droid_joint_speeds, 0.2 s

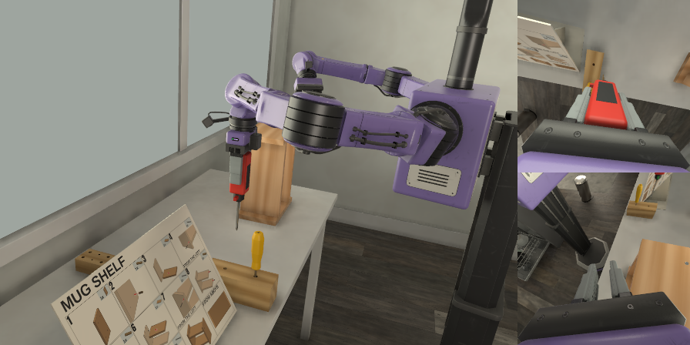R joints 97 46 89 65 82 139 -152, 522 -241 1167, -45 53 -72, 78 63 -3, 24. L joints 110 64 71 109 65 105 22, 481 285 1079, 0 0 -100, 21 -98 0, 46. Torso joints 842. Base. Camera -45 1151 1458, 45 -83 -34, -86 -50 7

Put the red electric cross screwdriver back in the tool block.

[0.00, 0.00, 0.00, 0.00, 0.00, 0.00, -0.01, 0.75, -0.22, 0.23, -0.15, -0.08, -0.03, -0.37, -0.20, 0.62, 0.000, 0.000, 0.000, 0.00]
